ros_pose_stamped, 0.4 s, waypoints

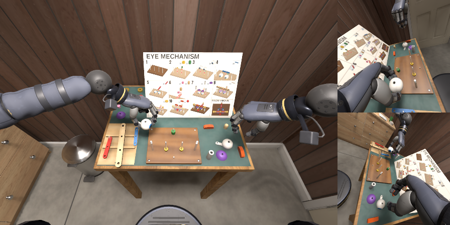R 388 -248 1034, 0 0 -100, 49 87 0, 24, tips 15 27 124, 23 66 126, 7 66 125, -10 40 66, -22 39 60. L 454 90 985, -24 -9 -97, -38 93 0, 36, tips 15 -20 124, 24 -73 125, 6 -71 125, -10 -43 56, -22 -42 51. Base. Head 0 52. Camera 125 0 1473, 61 0 -79, 0 -100 0
right_pose: {position: {x: 0.3884, y: -0.2483, z: 1.0336}, orientation: {x: 0.255, y: 0.967, z: 0.001, w: 0.001}}
right_gripper: {position: 0.0239}
right_thumb: {thumb_x: 0.0151, thumb_y: 0.0274, thumb_z: 0.1242}
right_index: {index_x: 0.0234, index_y: 0.0662, index_z: 0.1257}
right_middle: {middle_x: 0.0066, middle_y: 0.0665, middle_z: 0.1254}
right_ring: {ring_x: -0.0096, ring_y: 0.0399, ring_z: 0.0658}
right_little: {little_x: -0.0215, little_y: 0.0394, little_z: 0.0595}
left_pose: {position: {x: 0.4536, y: 0.0896, z: 0.9851}, orientation: {x: 0.191, y: -0.973, z: 0.022, w: 0.127}}
left_gripper: {position: 0.0363}
left_thumb: {thumb_x: 0.0148, thumb_y: -0.0204, thumb_z: 0.1244}
left_index: {index_x: 0.0235, index_y: -0.0726, index_z: 0.1251}
left_middle: {middle_x: 0.0059, middle_y: -0.0710, middle_z: 0.1250}
left_ring: {ring_x: -0.0098, ring_y: -0.0431, ring_z: 0.0559}
left_little: {little_x: -0.0216, little_y: -0.0416, little_z: 0.0507}
base: {forward: 0.0000, left: 0.0000, turn_left: 0.000}
head: {pan: 0.001, tilt: 0.909}

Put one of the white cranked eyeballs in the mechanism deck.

right_pose: {position: {x: 0.3885, y: -0.2486, z: 1.0336}, orientation: {x: 0.255, y: 0.967, z: 0.001, w: 0.001}}
right_thumb: {thumb_x: 0.0145, thumb_y: 0.0266, thumb_z: 0.1242}
right_index: {index_x: 0.0234, index_y: 0.0657, index_z: 0.1256}
right_middle: {middle_x: 0.0066, middle_y: 0.0668, middle_z: 0.1253}
right_ring: {ring_x: -0.0096, ring_y: 0.0398, ring_z: 0.0658}
right_little: {little_x: -0.0215, little_y: 0.0395, little_z: 0.0593}
left_pose: {position: {x: 0.4246, y: 0.0541, z: 0.9854}, orientation: {x: -0.077, y: -0.988, z: -0.013, w: 0.133}}
left_gripper: {position: 0.0218}
left_thumb: {thumb_x: 0.0157, thumb_y: -0.0354, thumb_z: 0.1214}
left_index: {index_x: 0.0226, index_y: -0.0649, index_z: 0.1235}
left_middle: {middle_x: 0.0058, middle_y: -0.0644, middle_z: 0.1229}
left_ring: {ring_x: -0.0099, ring_y: -0.0434, ring_z: 0.0557}
left_little: {little_x: -0.0209, little_y: -0.0408, little_z: 0.0514}
head: {pan: 0.000, tilt: 0.907}
